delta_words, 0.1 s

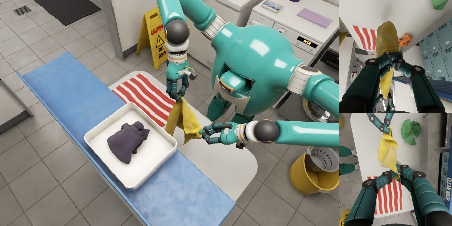R 48 618 476, 7 95 -31, -72 -17 -68, 0, tips 0 -4 145, 12 0 146, -12 0 146. L 150 723 379, -68 67 29, -47 -8 -88, 0, tips 0 -5 142, 12 4 143, -12 -1 147. Base. Camera 1809, 2 83 55, 100 -2 0

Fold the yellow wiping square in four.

R left 6 up 11 near 12 tipaway 1 tipleft 2t500530479i500478486m500475485 L left 18 down 16 tipaway 5 ccw 1 tipleft 7 open 1t500477483i500516490m500524484 B500500500
